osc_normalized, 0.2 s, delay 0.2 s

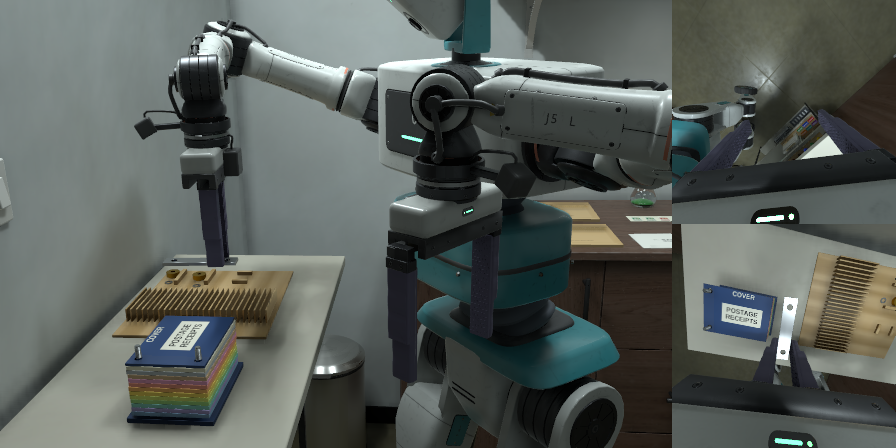R 430 -120 166, -1 -1 -100, -53 -85 1, 21. L 321 290 164, 0 0 -100, 96 28 0, 122. Base. Camera 732 829 505, -45 -85 -29, -88 48 -3

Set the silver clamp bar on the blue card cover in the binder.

[0.185, 0.288, -0.056, 0.002, 0.002, -0.033, 0.73, 0.000, 0.000, 0.000, 0.000, 0.000, 0.000, -0.91, 0.000, 0.000, 0.000]
